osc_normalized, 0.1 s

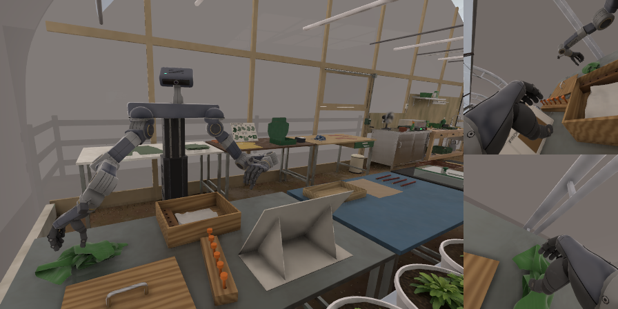R 572 -496 110, -1 0 -100, -24 -97 1, 58, tips 15 11 124, 21 83 126, 4 83 125, -13 84 121, -27 86 109. L 502 223 202, 32 -55 -77, -38 66 -64, 59, tips 15 -10 125, 21 -84 125, 4 -83 126, -13 -84 122, -27 -86 109. Base. Camera 1402 -328 589, -87 44 -23, 44 90 3

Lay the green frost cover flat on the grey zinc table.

[0.000, 0.000, 0.000, 0.000, 0.000, 0.000, -0.21, 0.000, 0.000, 0.000, 0.000, 0.000, 0.000, 0.000, 0.000, 0.000, 0.000, 0.000, 0.000, 0.000, 0.000, 0.000, 0.000, 0.000, 0.000, 0.000, 0.000, 0.000, -0.23, 0.000, 0.000, 0.000, 0.000, 0.000, 0.000, 0.000, 0.000, 0.000, 0.000, 0.000, 0.000, 0.000, 0.000, 0.000, 0.000, 0.000, 0.000]
